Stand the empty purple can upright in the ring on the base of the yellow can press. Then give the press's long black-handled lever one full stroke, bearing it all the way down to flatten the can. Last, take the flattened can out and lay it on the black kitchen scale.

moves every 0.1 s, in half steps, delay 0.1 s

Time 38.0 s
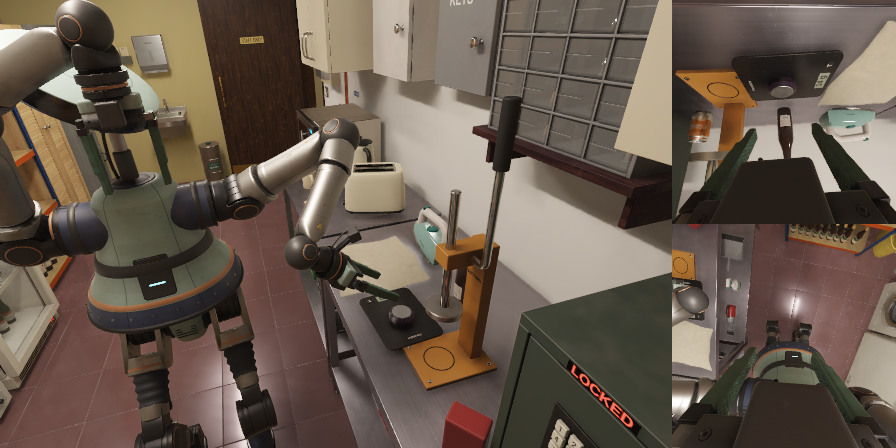C528 R416557396500600500406500466080e351526404 L524635419574562527466500594080e502557457

hold
hold
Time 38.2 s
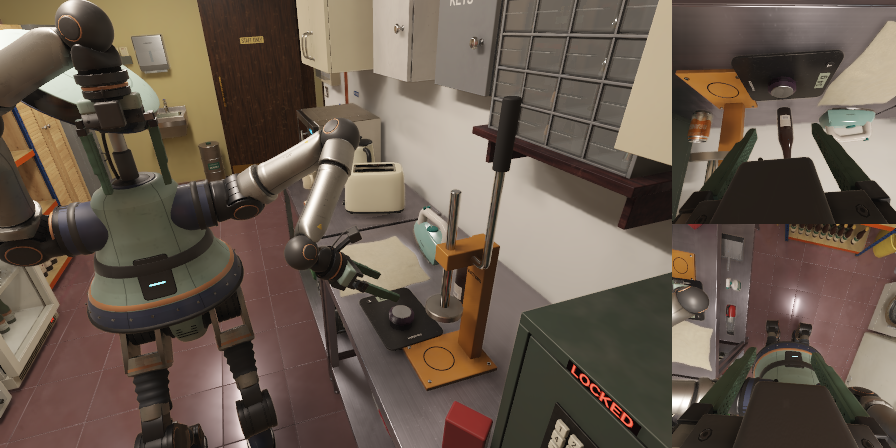C528 R416557396500600500406500466080e351526404 L524635419574562527466500594080e502557457

hold
hold
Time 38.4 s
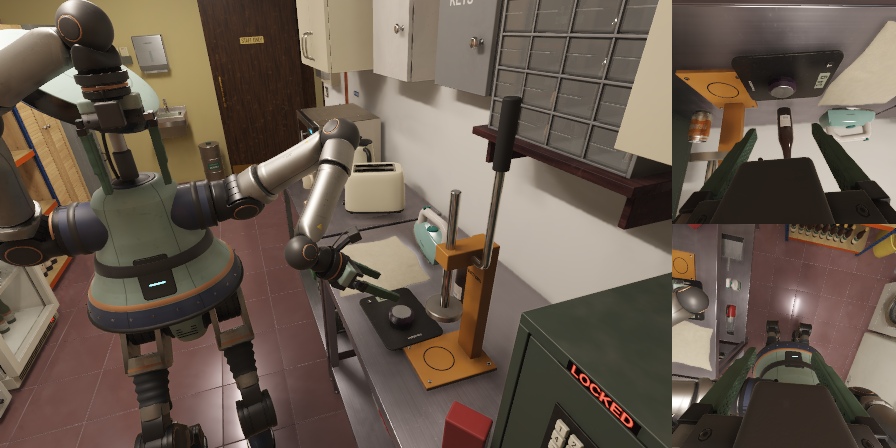C528 R416557396500600500406500466080e351526404 L524635419574562527466500594080e502557457

done
